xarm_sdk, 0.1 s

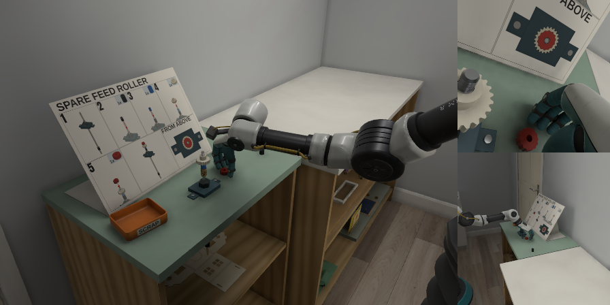R 539 -573 18, 0 0 -100, 66 -75 0, 42, tips 15 18 125, 21 76 125, 4 75 125, -13 76 122, -28 77 110. Base. Camera 376 288 524, 15 -88 -46, -99 -17 -1
arm.set_servo_cartesian([538.8, -572.6, 18.2, 180.0, 0.1, 41.2])
arm.set_gripper_position(372)
arm.move_thumb(14.9, 18.3, 124.5)
arm.move_index(21.0, 75.6, 125.2)
arm.move_middle(3.6, 75.0, 124.8)
arm.move_ring(-12.5, 76.0, 122.1)
arm.move_little(-27.5, 77.4, 109.5)
base.move(0.0, 0.0, 0.0)

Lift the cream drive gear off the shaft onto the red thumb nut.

arm.set_servo_cartesian([538.6, -569.7, 41.0, 179.7, -1.5, 39.7])
arm.set_gripper_position(373)
arm.move_thumb(14.7, 18.5, 124.5)
arm.move_index(21.1, 75.3, 125.2)
arm.move_middle(3.7, 74.9, 125.0)
arm.move_ring(-12.5, 76.0, 122.0)
arm.move_little(-27.4, 77.3, 109.6)
base.move(-0.1, 0.1, 0.0)
